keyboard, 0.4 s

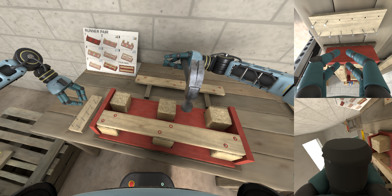R 98 255 435, -98 -1 20, -7 95 -32, 0, tips 19 23 127, 19 33 141, -19 8 138, -19 -10 140. L -318 400 311, 47 87 -14, 29 0 96, 12, tips 19 14 131, 19 -14 131, -19 -15 131, -19 15 131. Base. Head 0 50. Camera 511, 0 77 63, 100 0 0

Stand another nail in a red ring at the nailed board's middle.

B -4 24 5.7
